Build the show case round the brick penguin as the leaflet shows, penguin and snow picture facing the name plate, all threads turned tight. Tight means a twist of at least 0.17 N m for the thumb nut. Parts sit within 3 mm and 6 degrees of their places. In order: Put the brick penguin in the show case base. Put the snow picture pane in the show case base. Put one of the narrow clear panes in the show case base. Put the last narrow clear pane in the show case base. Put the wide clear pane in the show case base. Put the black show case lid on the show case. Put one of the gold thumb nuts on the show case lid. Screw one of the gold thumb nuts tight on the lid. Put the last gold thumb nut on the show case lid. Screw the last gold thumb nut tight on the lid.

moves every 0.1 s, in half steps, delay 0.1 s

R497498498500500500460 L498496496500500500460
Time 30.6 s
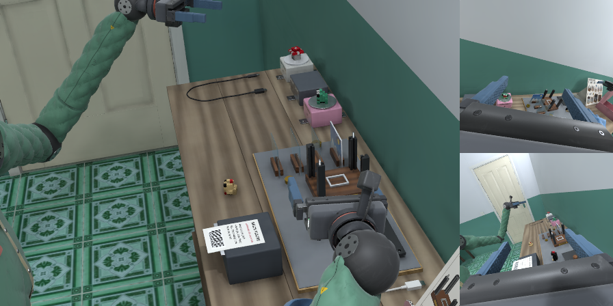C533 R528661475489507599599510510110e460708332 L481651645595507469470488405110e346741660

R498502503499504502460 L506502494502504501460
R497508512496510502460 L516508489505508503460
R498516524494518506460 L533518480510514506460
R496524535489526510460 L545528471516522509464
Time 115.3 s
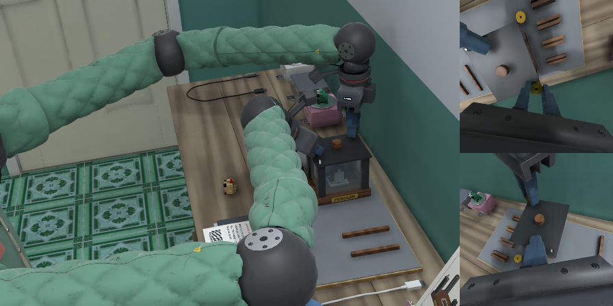C533 R534704563554570546565500424000e500650412 L555705579499600500538500592030e447671640

hold
L498498496
hold
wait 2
L498496499501456498500
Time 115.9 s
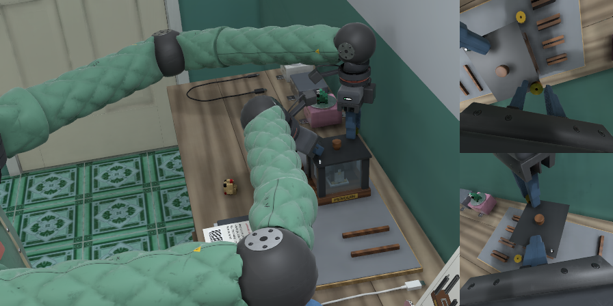C533 R534704563554570546565500424000e500650412 L555705579499600500538500592033e447671640

L498496499501412498500
L497496498500398500500
L498496496500398500500
L498496496500398500500
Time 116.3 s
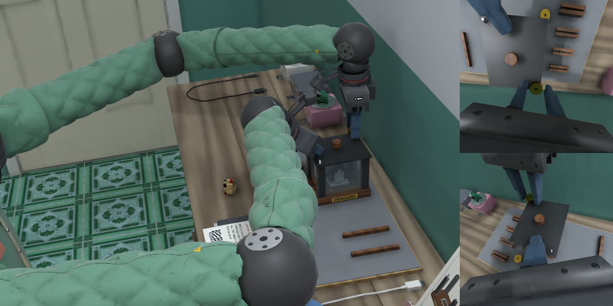C533 R534704563554570546565500424000e500650412 L555705580499600500487500599033e446672640

L498496496500396500500
L498496499500396500500
L498496499503396499500
L497496498503396499500e511504490
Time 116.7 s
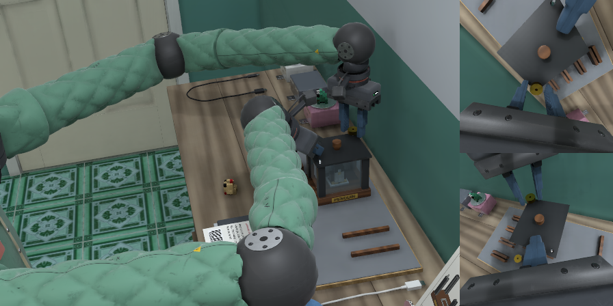C533 R534704563554570546565500424000e500650412 L555705579499600500421500561033e447673640

L498496496500396500500
L498496499500396500500
L498498499500406500500
L498496496501442498500
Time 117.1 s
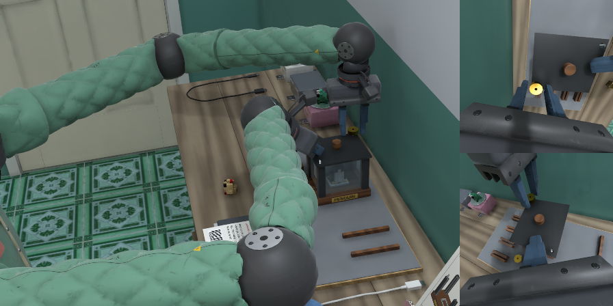C533 R534704563554570546565500424000e500650412 L555705579499600500401499487033e447673639

L498496496501478498500
L498496499500496500500
L498496499500500500484
hold
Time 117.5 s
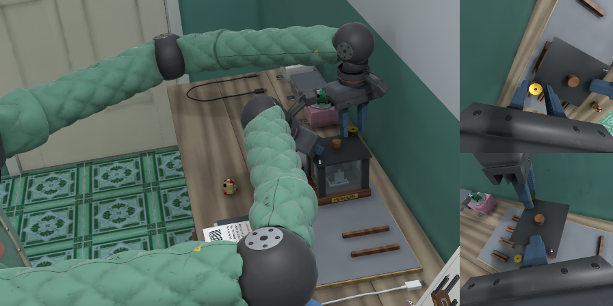C533 R534704563554570546565500424000e500650412 L555705579499600500408500461033e447674640

hold
hold
L498496496500508500500
L498496496500544500500
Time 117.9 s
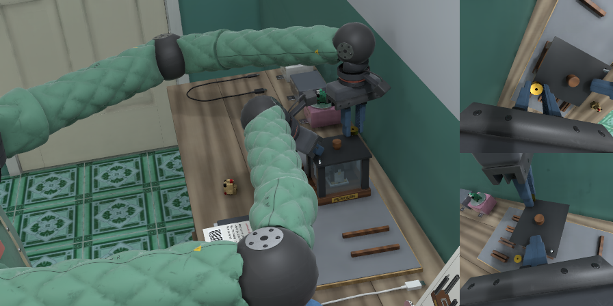C533 R534704563554570546565500424000e500650412 L555705579500600500408500462022e447674640

L498496496500582500500
L497496498500600500500
L497496498500604500500
L497498498500604500500
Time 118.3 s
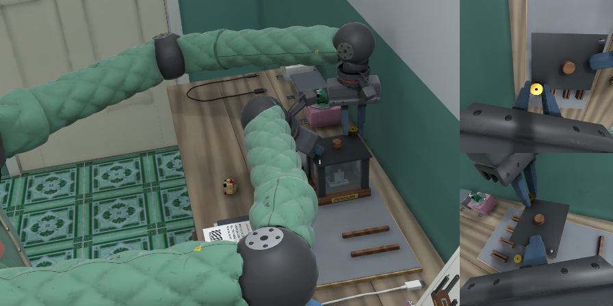C533 R534704563554570546565500424000e500650412 L555705579500600500401500512022e446673640

L498498496499604502500
L498498496499604502500
L498496496499606502500
L497496498499608502500e510496492
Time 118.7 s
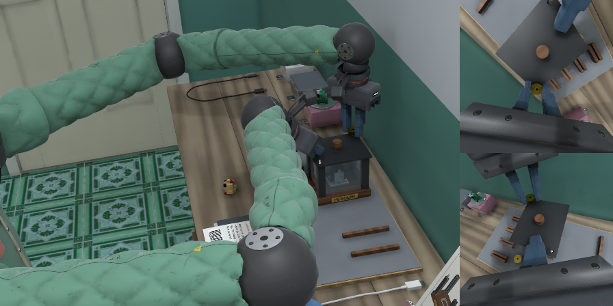C533 R534704563554570546565500424000e500650412 L555705579500600500437499578022e446673640

L497496498499606502500
L497496498500606500500
L498498496500598500500
L498498496500562500500
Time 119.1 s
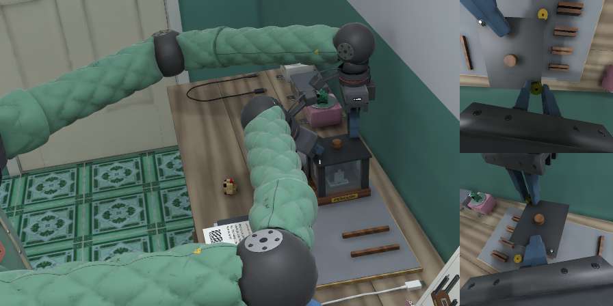C533 R534704563554570546565500424000e500650412 L555705579500600500511500599022e446671640

L498496496500524500500
hold
hold
L497496498500500500511
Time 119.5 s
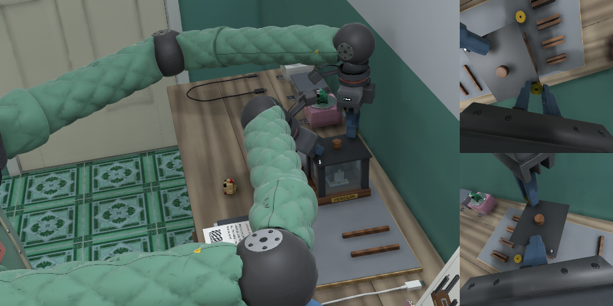C533 R534704563554570546565500424000e500650412 L555705579500600501538500592022e446671640

hold
hold
hold
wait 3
L499498497500456500500
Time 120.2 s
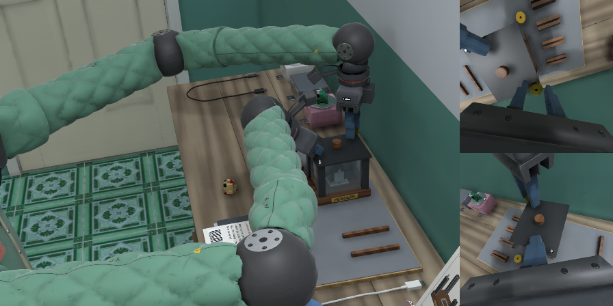C533 R534704563554570546565500424000e500650412 L555705579500600501538500592033e446671640

L499496497500412500500
L499496497500396500500
L499498497500398500500
L497498498500398500500
